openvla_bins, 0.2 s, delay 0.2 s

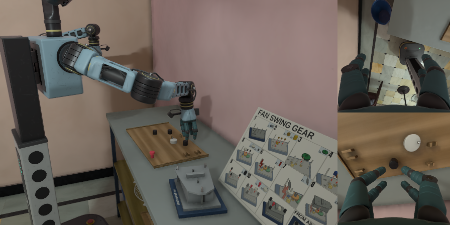R 95 104 1275, 10 94 33, -20 -30 93, 31, tips 18 -24 131, 19 24 131, -19 24 131, -19 -24 131. L -426 -258 1630, 1 95 31, 57 25 -78, 112, tips 19 66 131, 19 -66 131, -19 -66 131, -19 66 131. Base. Camera 555, -1 -95 -31

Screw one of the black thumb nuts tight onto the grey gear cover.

127 136 132 127 108 120 70 128 128 128 128 128 128 128 128 128 128 128 128 128 128 128 128 128 128 255 128 128 128 128 128 128 128 128 128 128 128 128 128 128 128
